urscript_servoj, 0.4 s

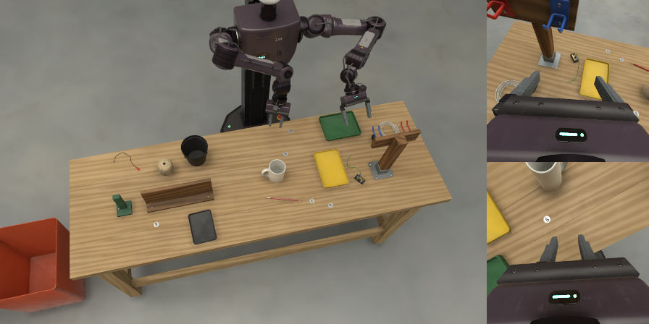R joints 125 8 -116 116 -70 6 37, 433 -34 153, 32 -14 -94, -40 -92 0, 40. L joints 51 82 -42 129 -65 -36 -49, 528 333 223, 76 11 -64, 14 -99 0, 110. Torso joints 730. Base. Camera 1425 -404 1729, -46 10 -88, 21 98 0
servoj([2.1813, 0.1332, -2.0316, 2.0177, -1.2160, 0.1074, 0.6421]) # right
rq_move(162) # right
servoj([0.8963, 1.4392, -0.7375, 2.2527, -1.1347, -0.6250, -0.8493]) # left
rq_move(0) # left
set_torso([0.730])
set_base([0.000, 0.000, 0.0000])

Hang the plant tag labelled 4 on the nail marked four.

servoj([1.9655, 0.0091, -2.0190, 1.7875, -1.1292, 0.2019, 0.6370]) # right
servoj([0.8989, 1.4379, -0.7359, 2.2533, -1.1396, -0.6235, -0.8472]) # left
set_base([0.000, 0.000, 0.0002])
